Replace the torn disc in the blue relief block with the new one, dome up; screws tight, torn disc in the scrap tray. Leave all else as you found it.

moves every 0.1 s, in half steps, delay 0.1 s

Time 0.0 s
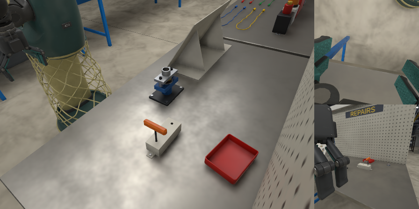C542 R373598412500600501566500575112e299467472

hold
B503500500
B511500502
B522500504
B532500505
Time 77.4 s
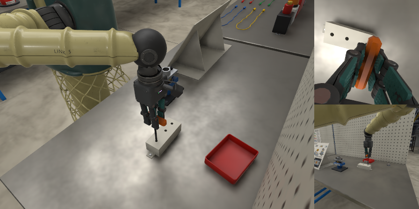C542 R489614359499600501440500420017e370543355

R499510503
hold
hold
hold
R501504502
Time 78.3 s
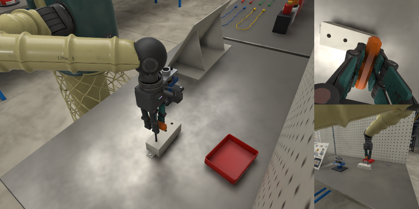C542 R489620359499600501440500420017e370544355

R499520503500500500527e500514496
R499508503
hold
R501500502
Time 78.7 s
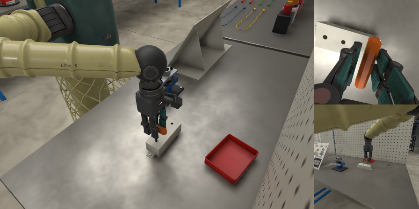C542 R489624359499600501439500420040e371546354

hold
hold
hold
R501482502
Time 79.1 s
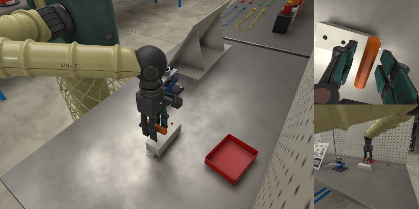C542 R489624359499600501440500420044e371546354

R499464503500502500503
R500448507500504500500
R503442519500510500514
R511444557500534500500e511470510
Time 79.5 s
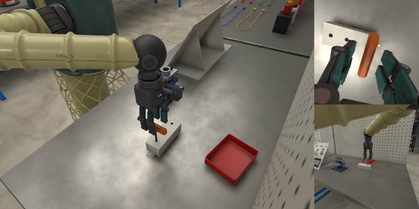C542 R489616360499600501438500422050e370543355

R517452596500558500508e520462513
R520464616498568501500e534456516
R521474620500572500500e541454519
R522486622500574500500e545452521
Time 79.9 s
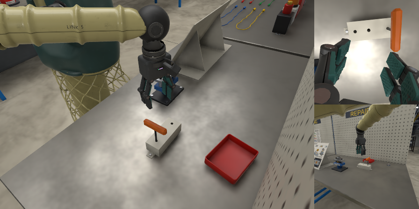C542 R492607380499600500411499454066e374535358

R520492623503574501500e552450526
R520498623503574501500e557448530
R521502625500574500500e562448534
R520512623500574500500e569450536
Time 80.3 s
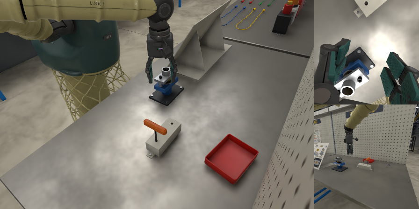C542 R496605406499600500400499509066e385524363

R520522618502570499500e571454540
R517528599502558499500e564464537
R511528576503546501500
R507516541503526501500
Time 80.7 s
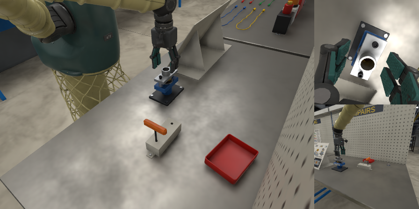C542 R500610429498600500416499554066e400514372

R504506514502508499500
R501500502
hold
R500500500
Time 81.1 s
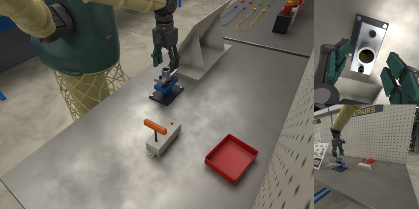C542 R500611433499600501420499560066e404512374

R500508500
R500518500
R500532500
R500542500e515518493
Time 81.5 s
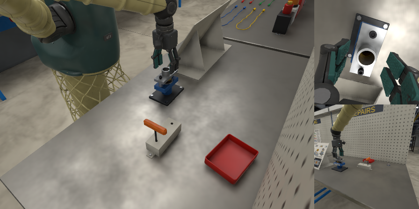C542 R500614433499600501420499560066e404513374

R500538500
R500526500
hold
R499502503
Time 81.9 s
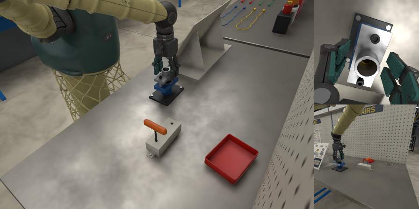C542 R500621432499600501420498560066e407516373

R501500502500500500460
R500502500500500500460
R500500500500500500460
R500500500500500500460
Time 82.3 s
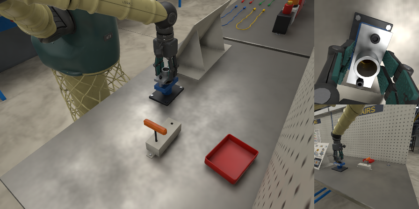C542 R500621433499600501420498560048e407516373

R501500502500500500490
R501500502500500500490
R501500502500500500490
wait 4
R500490500
R495480503
R477476520e481488500
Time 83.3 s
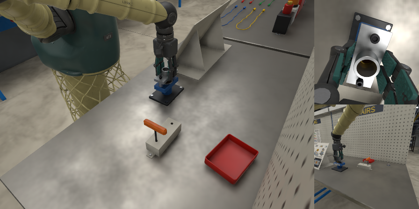C542 R500621432498600501420498560048e407516373

R451478539e475484502
R429494553e472480504
R420512561e479486504
R431546555e501500502
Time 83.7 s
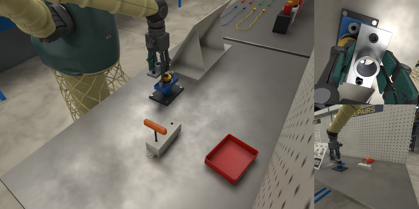C542 R491618440499600500420499560048e402512374

R445574540e526516500
R464590528e540526496
R474588519e546530497
R484568513e536526496
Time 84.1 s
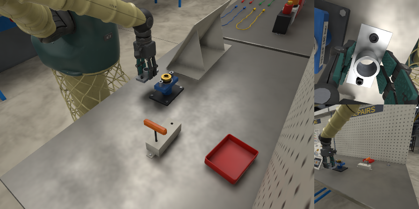C542 R479633449499600500420499560048e406514374

R493544507e525520498
R497522502
R498514501500500500518
hold
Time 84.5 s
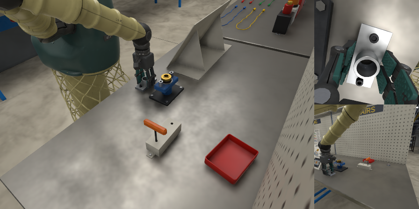C542 R476644450498600501420498560048e413519373

hold
hold
hold
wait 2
R500482500
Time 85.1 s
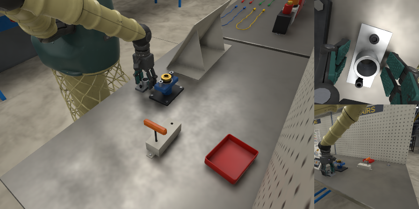C542 R476645450498600501420498560066e413519373

R502456499
R508424497e457468504
R513400491e447466503
R532400477e452472503
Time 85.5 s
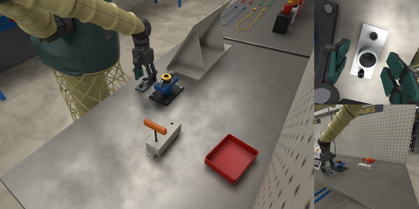C542 R477636450499600501420499560066e408515374

R553416461500500500495e471484502
R579448442e499502498
R594474432500500500495e522514498
R579490442e528516499
